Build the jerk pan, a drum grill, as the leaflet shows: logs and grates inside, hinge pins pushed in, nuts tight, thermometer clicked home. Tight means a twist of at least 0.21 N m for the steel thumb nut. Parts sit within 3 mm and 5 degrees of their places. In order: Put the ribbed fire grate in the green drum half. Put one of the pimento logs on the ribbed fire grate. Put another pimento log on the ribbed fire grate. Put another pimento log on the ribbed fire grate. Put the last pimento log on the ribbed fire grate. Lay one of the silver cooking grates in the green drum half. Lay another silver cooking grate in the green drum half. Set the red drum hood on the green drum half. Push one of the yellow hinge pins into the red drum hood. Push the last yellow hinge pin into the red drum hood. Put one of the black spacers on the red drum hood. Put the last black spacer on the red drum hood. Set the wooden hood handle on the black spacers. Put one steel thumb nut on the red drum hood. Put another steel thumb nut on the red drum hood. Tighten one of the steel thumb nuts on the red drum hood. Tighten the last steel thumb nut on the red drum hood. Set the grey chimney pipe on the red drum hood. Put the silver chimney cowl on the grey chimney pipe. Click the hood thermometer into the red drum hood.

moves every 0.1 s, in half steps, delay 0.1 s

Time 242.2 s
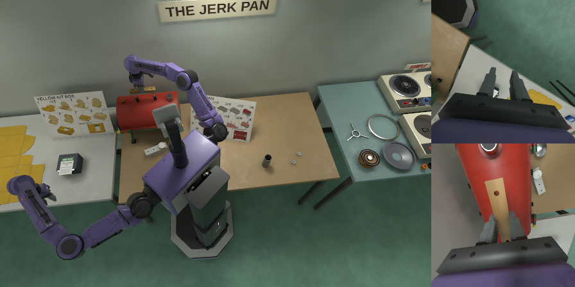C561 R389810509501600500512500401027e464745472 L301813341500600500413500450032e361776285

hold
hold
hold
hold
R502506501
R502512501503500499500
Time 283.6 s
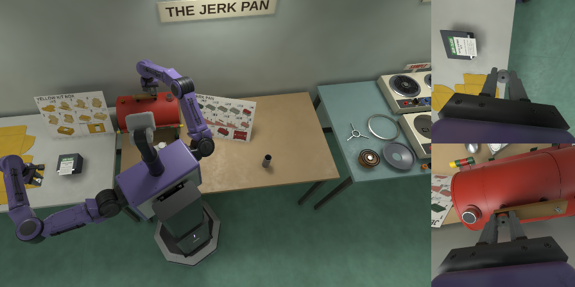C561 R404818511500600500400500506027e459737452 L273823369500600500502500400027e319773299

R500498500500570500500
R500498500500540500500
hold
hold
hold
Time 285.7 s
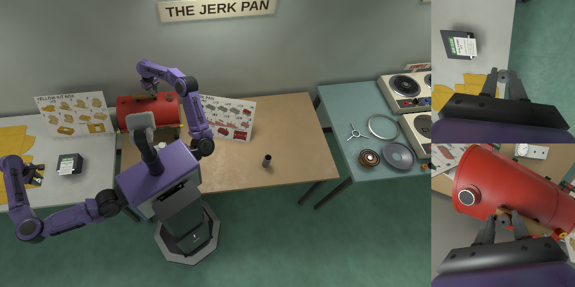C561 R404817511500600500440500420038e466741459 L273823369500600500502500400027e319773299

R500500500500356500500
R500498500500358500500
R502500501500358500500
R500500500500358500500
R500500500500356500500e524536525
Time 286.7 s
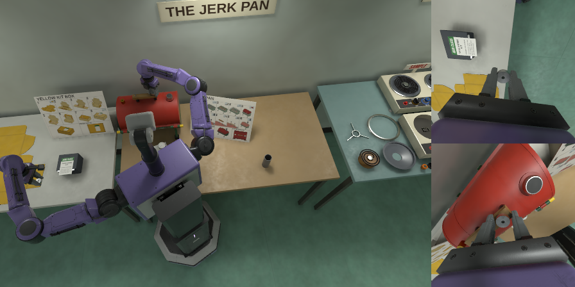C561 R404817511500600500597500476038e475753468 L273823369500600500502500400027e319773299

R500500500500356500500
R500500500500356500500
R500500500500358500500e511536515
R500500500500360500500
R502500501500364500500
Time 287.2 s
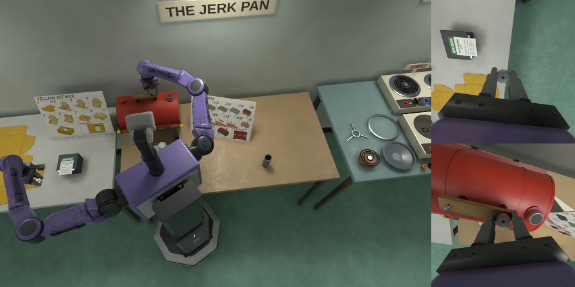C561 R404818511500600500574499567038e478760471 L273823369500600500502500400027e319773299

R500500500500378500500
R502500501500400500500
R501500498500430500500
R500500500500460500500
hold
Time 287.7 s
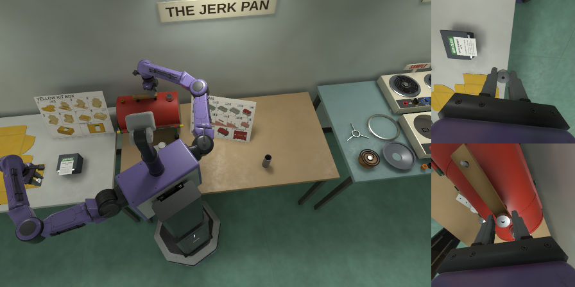C561 R404818511500600501517499598038e479763472 L273823369500600500502500400027e319773299

R500500500
hold
hold
R500498500500500500462
hold
hold
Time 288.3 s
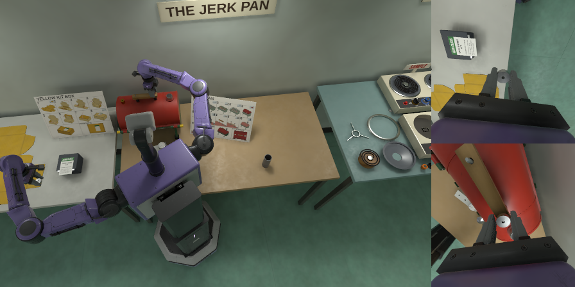C561 R404818511500600500515500599026e478763472 L273823369500600500502500400027e319773299

hold
R500498500500512500500
R500498500500530500500
R500498500500558500500e499494497
R500498500500588500500
R500498500500614500500
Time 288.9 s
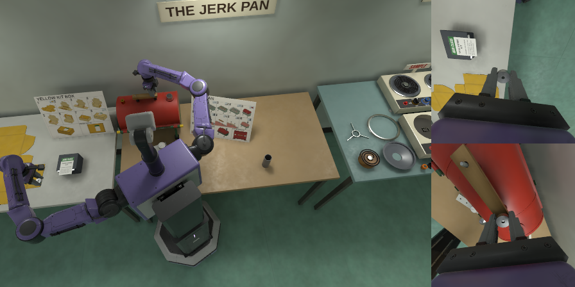C561 R404818511500600500533500594026e478762472 L273823369500600500502500400027e319773299

R500498500500630500500
R500498500500638500500
R500498500500642500500e494470487
R500498500500642500500
R500498500500644500500
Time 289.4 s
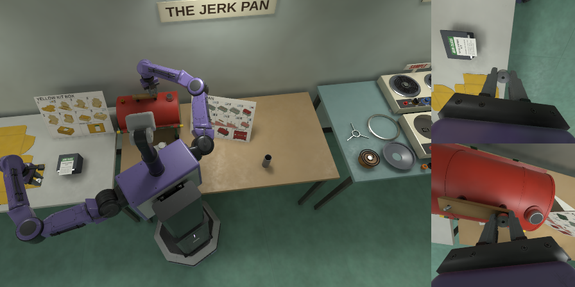C561 R404818511500600500594500533026e477756470 L273823369500600500502500400027e319773299

R500498500500644500500
R500498500500644500500e488468482
R500498500500644500500
R500498500500642500500
R500498500500642500500
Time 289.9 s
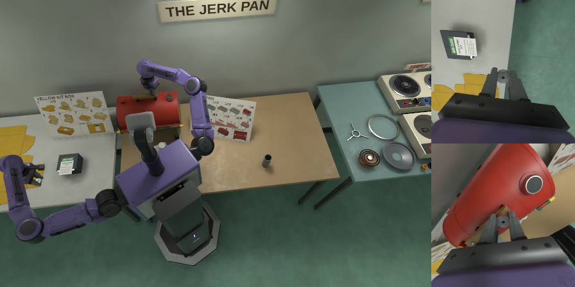C561 R404818511500600500580500439026e474750466 L273823369500600500502500400027e319773299

R500498500500642500500e480470479
R500498500501644498500
R500498500501644498500
R500498500500644500500
R500498500500644500500e476472475
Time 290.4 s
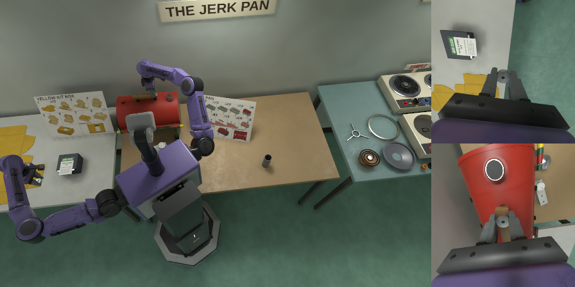C561 R404818511500600500494500400026e469744461 L273823369500600500502500400027e319773299

R500498500500642500500
R500498500500642500500
R500498500500644500500
R500498500501644498500
R500498500501642498500e466484471
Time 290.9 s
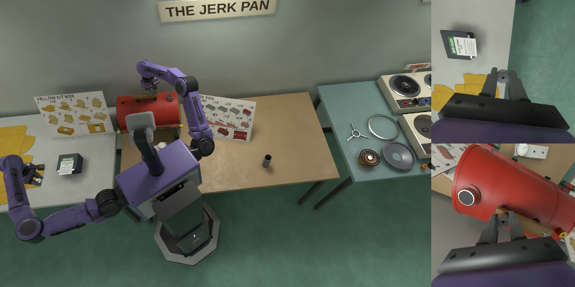C561 R404818511500600500413499450026e463739456 L273823369500600500502500400027e319773299

R500498500501636498500
R500498500500622500500
R500498500500600500500
R500498500500570500500
R500498500500540500500
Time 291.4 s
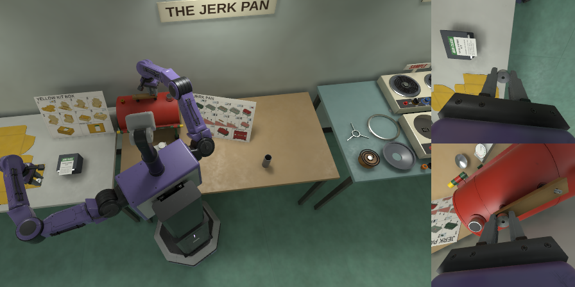C561 R404818511500600500406500533026e457736451 L273823369500600500502500400027e319773299

hold
hold
hold
hold
R500498500500500500512
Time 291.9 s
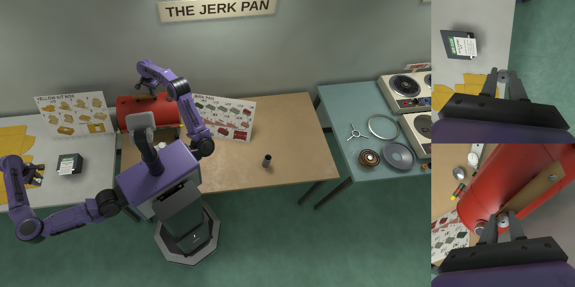C561 R404818511500600500410500544026e457736451 L273823369500600500502500400027e319773299

hold
hold
hold
R503500499500488500500
R503500499500470500500
R502500501500442500500
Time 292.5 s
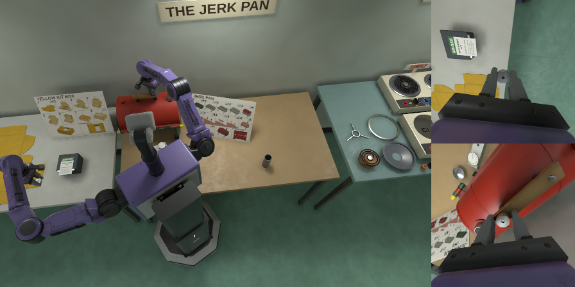C561 R404817511500600500408500539038e457736451 L273823369500600500502500400027e319773299

R500500500500412500500
R500500500500386500500
R500500500500370500500
R500500500500362500500e537520532
R500500500500358500500
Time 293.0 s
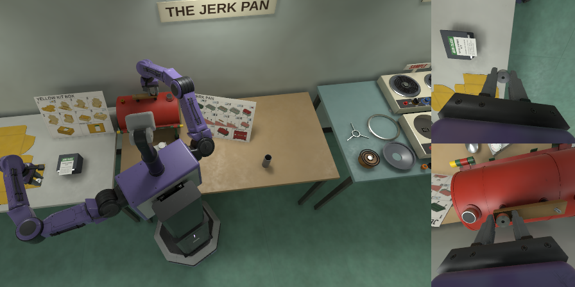C561 R404817511500600500406500467038e462738455 L273823369500600500502500400027e319773299

R500500500500358500500
R502498501500358500500
R502500501500358500500
R502500501500358500500e532528528
R500500500500356500500
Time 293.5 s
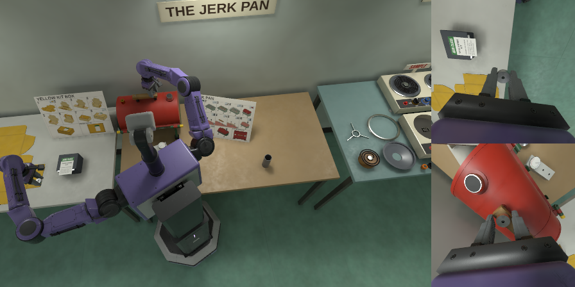C561 R404817511500600500475500403038e468743461 L273823369500600500502500400027e319773299

R500500500500356500500
R500500500500356500500
R500500500499358502500
R500500500499358502500e523534522
R500500500499358502500
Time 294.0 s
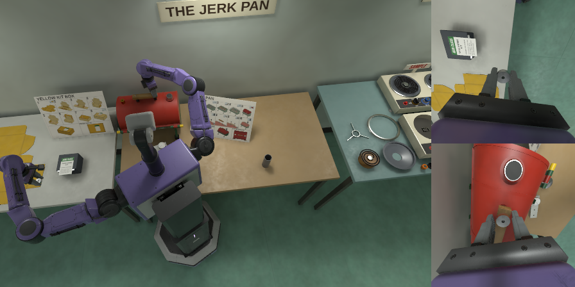C561 R404817511500600500567500426038e473749466 L273823369500600500502500400027e319773299

R500500500500358500500
R502500501502358501500
R500500500502356501500e517534517
R501500498500356500500
R500500500500356500500
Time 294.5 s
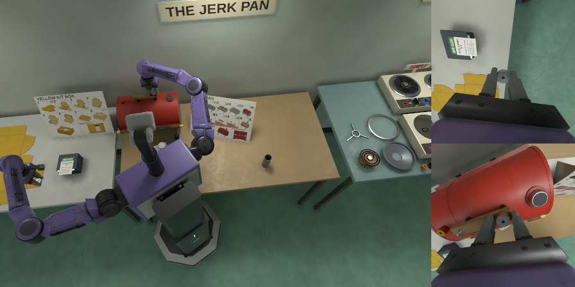C561 R404818511500600500599500515038e477756469 L273823369500600500502500400027e319773299

R502500501500358500500
R502500501500360500500e509536515
R500500500500364500500
R500498500500378500500
R500500500500400500500
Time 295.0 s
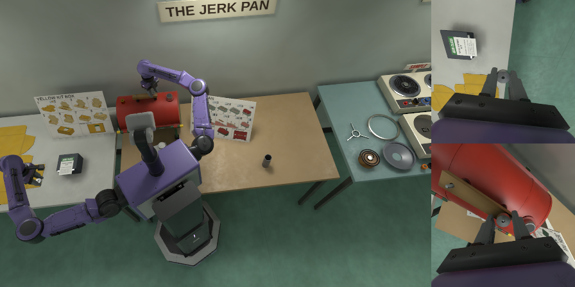C561 R404817511500600500545500589038e478762472 L273823369500600500502500400027e319773299

R500500500500430500500
R500500500500460500500
R500500500
hold
hold
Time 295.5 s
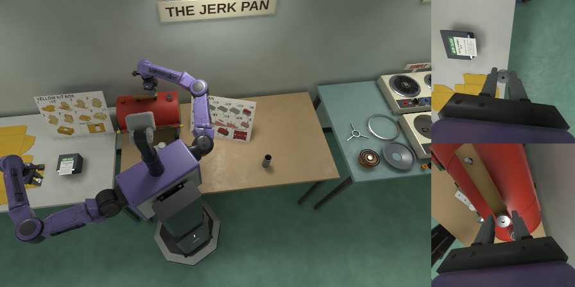C561 R404818511500600500515500599038e478764472 L273823369500600500502500400027e319773299

hold
R500500500500500500462
hold
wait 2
R500500500500510500500
R500500500500530500500
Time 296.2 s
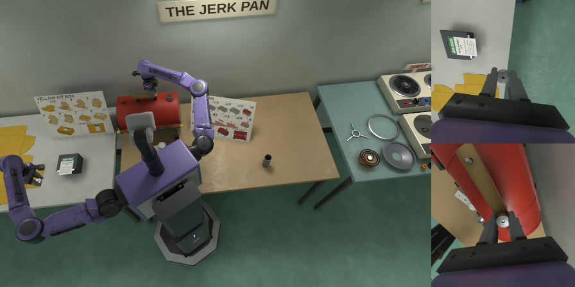C561 R404818511500600500515500599026e478764472 L273823369500600500502500400027e319773299

R500500500500558500500
R500500500500590500500e500484494
R501500498500614500500
R501500498500630500500
R501500498500638500500
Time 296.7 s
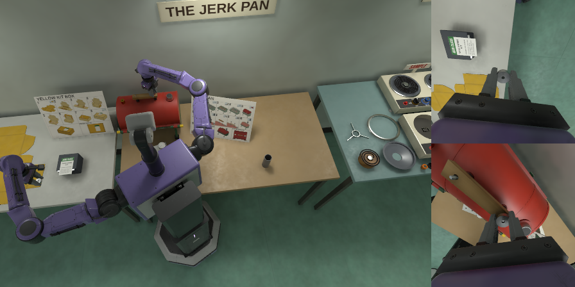C561 R404818511500600500561500579025e478760471 L273823369500600500502500400027e319773299

R501500498500642500500e492470488
R501500498500642500500
R501500498500642500500
R501498498500642500500
R501498498500644500500e487468484
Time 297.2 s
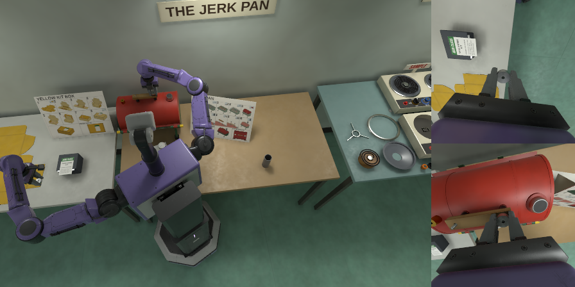C561 R404818511500600500600500495025e476754468 L273823369500600500502500400027e319773299

R501498498500644500500
R501498498500644500500
R501498498500644500500
R501498498500644500500e479470478
R500498500500644500500
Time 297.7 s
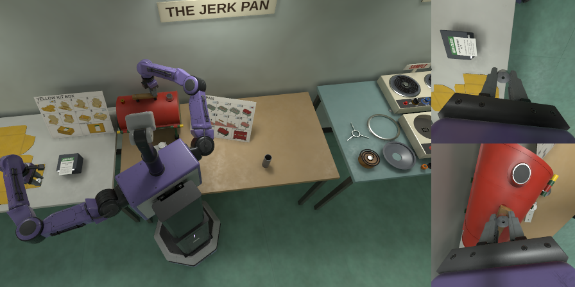C561 R404818511500600500550500414025e472747464 L273823369500600500502500400027e319773299

R500498500500642500500
R500498500500642500500
R500498500500642500500e474472474
R500498500500644500500
R500498500500644500500
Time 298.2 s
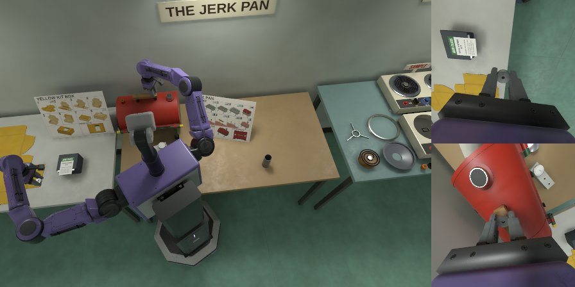C561 R404818511500600500456500410025e467742460 L273823369500600500502500400027e319773299

R500498500500644500500
R500498500500644500500
R500498500500640500500e468484472
R500498500500636500500
R500498500500622500500
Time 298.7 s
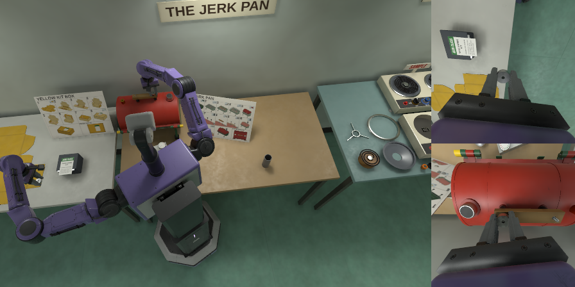C561 R404818511500600500401500487025e460737454 L273823369500600500502500400027e319773299

R500498500500600500500
R500498500500570500500
R500498500500540500500
hold
hold
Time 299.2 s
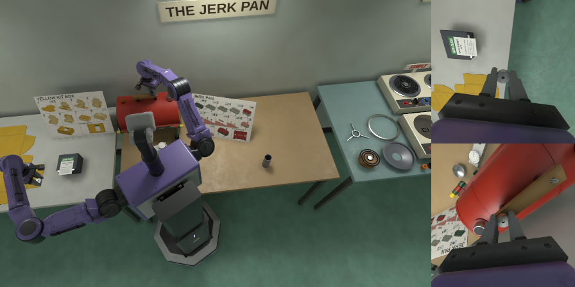C561 R404818511500600500410500543025e456736451 L273823369500600500502500400027e319773299

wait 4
R500496500
hold
hold
R500496500500500500513
hold
hold
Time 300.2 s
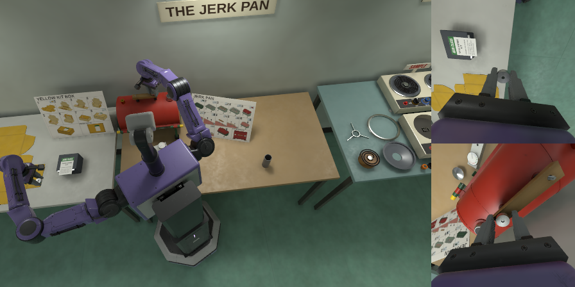C561 R403817511500600500410499544038e456736450 L273823369500600500502500400027e319773299

hold
R502502501500496500500
R502500501500480500500
R502500501500458500500
R500500500500426500500
R500500500500400500500
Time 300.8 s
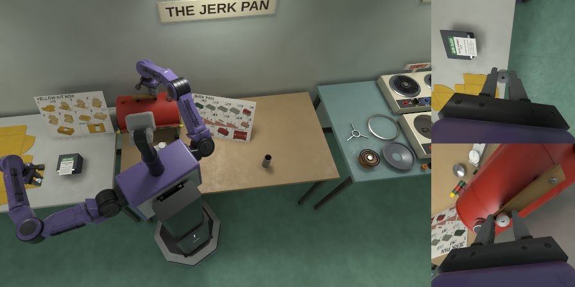C561 R404817511500600500405500532038e458737452 L273823369500600500502500400027e319773299

R500500500500378500500e533514531
R500500500500366500500
R500500500500360500500
R502500501500358500500
R502500501500356500500
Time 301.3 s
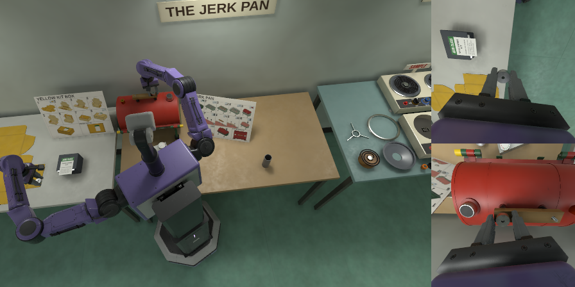C561 R404817511500600500414500450038e464740457 L273823369500600500502500400027e319773299

R500498500500356500500e533528531
R500500500500356500500
R500500500500358500500
R502500501500358500500
R500500500500358500500
